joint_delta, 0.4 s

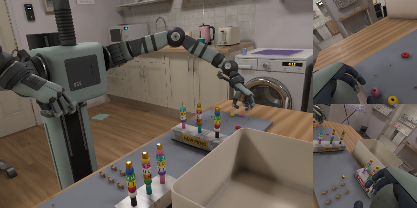R joints 130 71 75 103 66 -27 -63, 471 -274 221, -14 32 -94, 91 41 1, 18, tips 14 18 91, 14 61 91, 6 37 62, -8 34 55. L joints 113 38 -7 57 -37 -27 -7, 615 408 34, -1 -42 -91, -100 0 1, 16, tips 14 -20 90, 14 -59 92, 5 -37 62, -9 -34 55. Torso joints 642. Base. Camera 1003 -509 410, -65 69 -32, 74 67 -8

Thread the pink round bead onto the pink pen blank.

R500500500501500500500499t500500500i500500500m500500500r500500500 L457490521491504527497499t500500500i500500500m500500500r500500500 B500500500
